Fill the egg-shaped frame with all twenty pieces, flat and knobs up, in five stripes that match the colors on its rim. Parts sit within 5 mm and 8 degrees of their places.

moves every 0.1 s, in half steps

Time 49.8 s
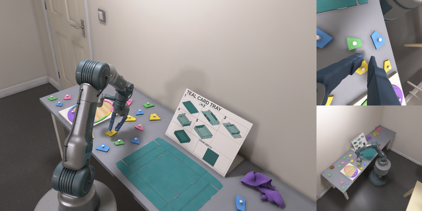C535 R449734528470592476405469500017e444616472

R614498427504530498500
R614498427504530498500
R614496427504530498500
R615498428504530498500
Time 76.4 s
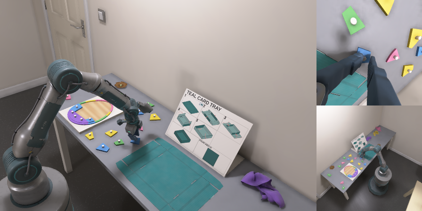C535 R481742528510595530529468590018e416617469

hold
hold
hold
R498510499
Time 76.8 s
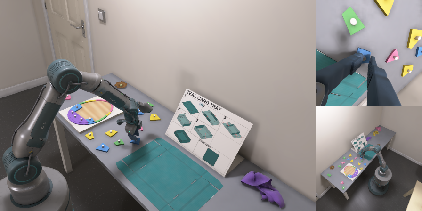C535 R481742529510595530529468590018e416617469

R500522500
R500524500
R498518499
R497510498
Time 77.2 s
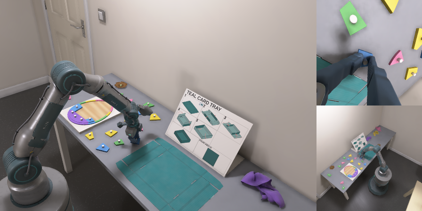C535 R481747529510595530529468590018e419619471

R497504498
hold
hold
R498498499500500500490
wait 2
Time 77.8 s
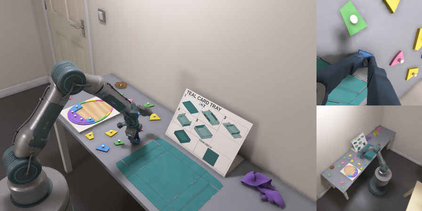C535 R481747528510595530529468590017e419619471

hold
hold
hold
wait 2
R498482499
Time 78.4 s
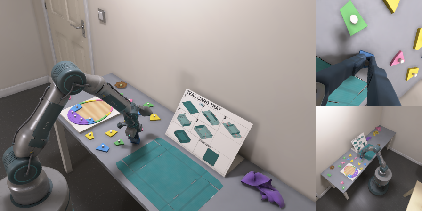C535 R481748528510595530529469590011e419619471

R497466501
R496454500501498498500
R492452502500494500500
R477454512500480500500
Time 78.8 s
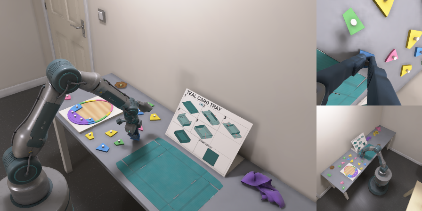C535 R481739529510595530528468591011e415616468

R457460523500462500500
R430474538500440500500
R410488548499424502500
R397496554499412502500
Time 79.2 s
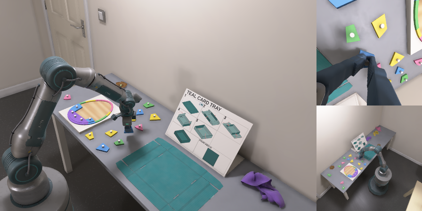C535 R467734537498595531488469594011e410614470

R391496553501406503500
R388498553501404503500
R389498552499404502500
R390498550499404502500
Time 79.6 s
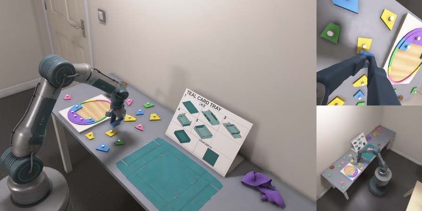C535 R445734549479596521429471564011e407616478

R392498551499404502500
R393498549499404502500
R396498549500406500500
R399498548502408501500
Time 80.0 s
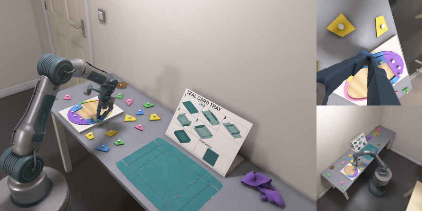C535 R422734560471596501404471502011e400620490

R404500546500410500500
R421504540500424500500
R439506530500442500500
R465506517501466503500
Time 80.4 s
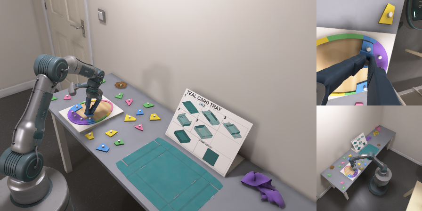C535 R405735569476596485418472449011e392626501

R483502506502484501500
R496500500
R498498499
hold
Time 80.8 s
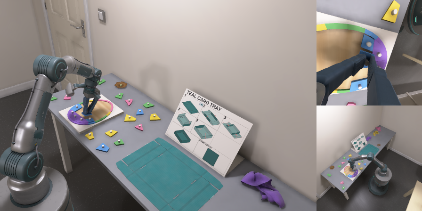C535 R403736570477596484422472444011e391626502

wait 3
R502498497
hold
R502498497
hold
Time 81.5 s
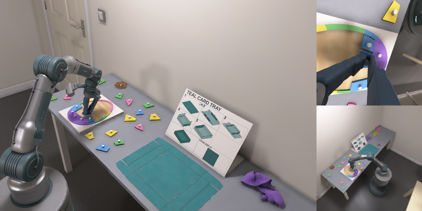C535 R403736570477596484422472444011e391626502

hold
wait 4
R499506502
R496514502500498500500
R497518501
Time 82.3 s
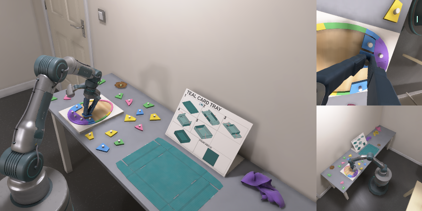C535 R403738571477596483423472443011e392627503

R500516500501500498500
R501516498
R499514497
R500508493
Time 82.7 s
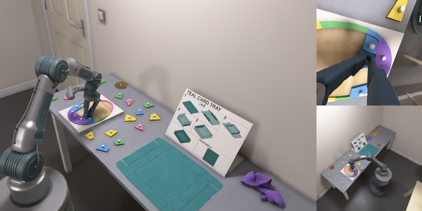C535 R403742571478596484422472443011e392629505

R500502488
R502500489
R500500493
hold
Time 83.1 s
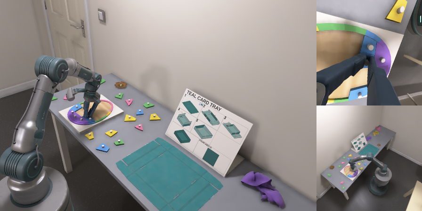C535 R403742569478596484422473443011e392628504

hold
R499498497500500500490
R499498497500500500510
R499498497499500502504
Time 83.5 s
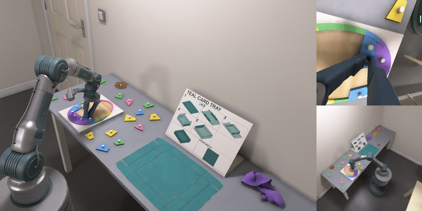C535 R403742569478596484422473443010e392628504

hold
hold
hold
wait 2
R501486498
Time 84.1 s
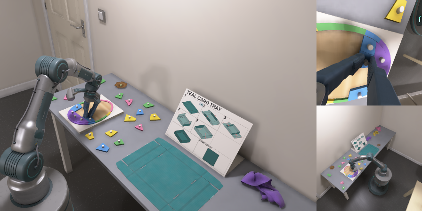C535 R403742569477596483422472443015e392628504

R501474498
R503466499
R506466501501504498503
R524470507500516500500
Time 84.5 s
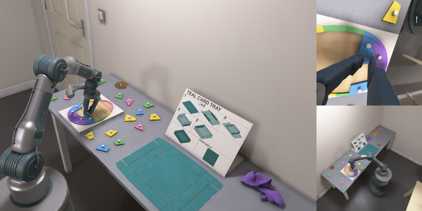C535 R403737569477596484422472444017e391626502

R547480515500530500500
R575492527499548502500
R596496534499562502500
R612500539501570503500
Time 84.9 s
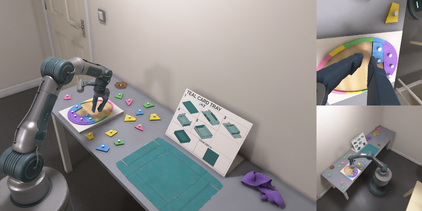C535 R418734575472596492408471474018e400630503

R618500540502574501500
R621504542502576501500
R621508542502578501500
R623514543503578499500
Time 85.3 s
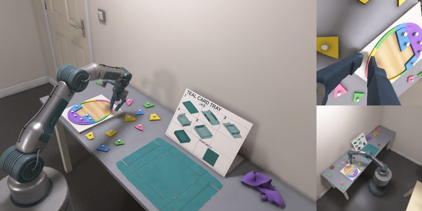C535 R445736583470595508409469527018e414640504

R623516543503576499500
R621518542503576499500
R618520540503572499500
R598516534502562497500
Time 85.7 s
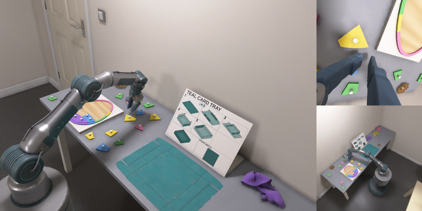C535 R471740592478595523437468571018e427653506

R577512526502548497500
R546504517502530497500
R521500508502514497500
R505498503
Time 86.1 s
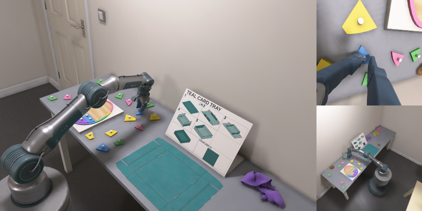C535 R483742595485595528457468584018e431661507

hold
hold
hold
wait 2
R496496500
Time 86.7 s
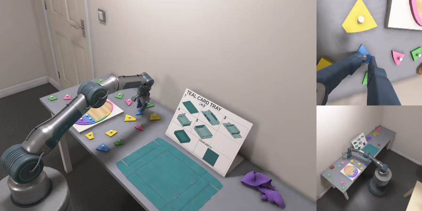C535 R483742596486595528456468584018e431661507

R494496499
R494496499
hold
hold
hold
